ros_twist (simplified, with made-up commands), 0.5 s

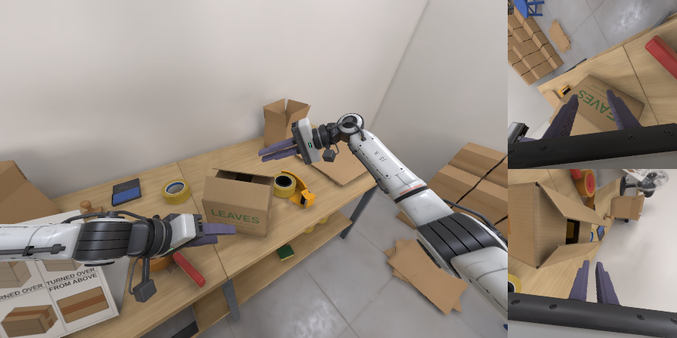R 630 4 265, 14 87 -47, 7 46 88, 14. L 403 110 152, 48 -53 -70, -8 77 -63, 60. Base. Camera 155 6 589, 78 5 -63, 7 -100 0

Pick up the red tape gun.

right_twist: {linear: {x: 0.000, y: 0.000, z: 0.000}, angular: {x: 0.00, y: 0.00, z: 0.00}}
right_gripper: {position: 0.014}
left_twist: {linear: {x: -0.053, y: 0.132, z: -0.108}, angular: {x: 1.00, y: 0.47, z: 1.18}}
left_gripper: {position: 0.060}
cmd_vel: {linear: {x: 0.000, y: 0.000}, angular: {z: 0.000}}
